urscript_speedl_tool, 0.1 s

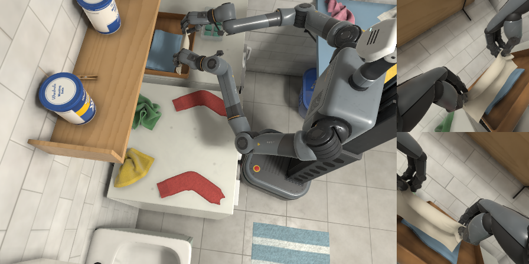R -56 1089 911, -48 88 4, -88 -48 6, 0, tips 18 45 120, 25 61 125, 6 61 125, -13 53 121. L -81 1094 740, -41 88 22, 77 47 -42, 0, tips 18 -46 120, 25 -62 125, 6 -61 125, -13 -54 121. Base. Camera 2095, 0 94 33, 100 0 0

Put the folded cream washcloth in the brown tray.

speedl(in_tool([-0.105, 0.058, 0.042, -0.17, -0.04, 0.06]), a=5) # right
rq_move(255) # right
set_thumb([0.000, 0.000, 0.000]) # right
set_index([0.000, 0.000, 0.000]) # right
set_middle([0.000, 0.000, 0.000]) # right
set_ring([0.000, 0.000, 0.000]) # right
speedl(in_tool([0.064, -0.094, 0.070, 0.12, 0.06, 0.11]), a=5) # left
rq_move(255) # left
set_thumb([0.000, 0.000, 0.000]) # left
set_index([0.000, 0.000, 0.000]) # left
set_middle([0.000, 0.000, 0.000]) # left
set_ring([0.000, 0.000, 0.000]) # left
set_base([0.000, 0.000, 0.00])
